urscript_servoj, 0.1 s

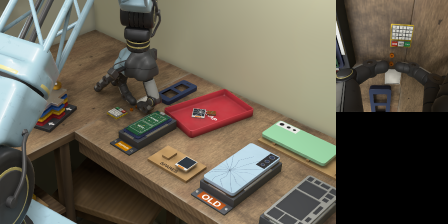R joints -11 50 12 91 -12 40 -54, 755 251 6, 0 4 -100, 15 99 4, 11, tips 0 -18 158, 30 125 157, 0 16 160, -30 122 159. Torso joints 475. Camera -268 -545 806, 70 47 -53, 57 -82 2
servoj([-0.1867, 0.8716, 0.2150, 1.5846, -0.2011, 0.6955, -0.9408])
rq_move(237)
set_thumb([0.000, -0.018, 0.158])
set_index([0.030, 0.125, 0.157])
set_middle([0.000, 0.016, 0.160])
set_ring([-0.030, 0.122, 0.159])
set_torso([0.475])

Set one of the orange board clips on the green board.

rq_move(253)
set_thumb([0.000, -0.014, 0.158])
set_middle([0.000, 0.011, 0.160])
set_ring([-0.030, 0.124, 0.157])
